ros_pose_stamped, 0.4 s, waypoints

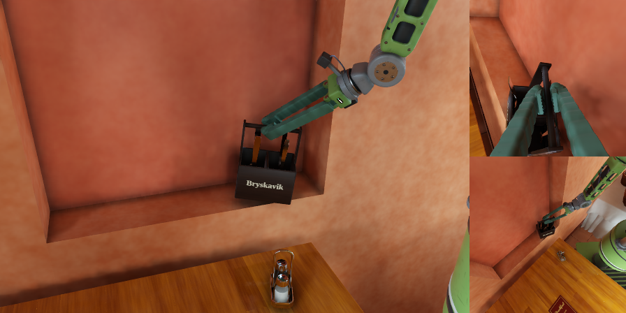R 265 631 212, -1 80 -60, 85 32 42, 11. Camera -680 247 644, 79 41 -45, 46 -89 0
pose: {position: {x: 0.2647, y: 0.6306, z: 0.2118}, orientation: {x: -0.433, y: -0.783, z: -0.388, w: 0.219}}
gripper: {position: 0.0106}

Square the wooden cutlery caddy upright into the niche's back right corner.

pose: {position: {x: 0.2887, y: 0.6068, z: 0.2093}, orientation: {x: -0.438, y: -0.780, z: -0.390, w: 0.216}}
gripper: {position: 0.0000}
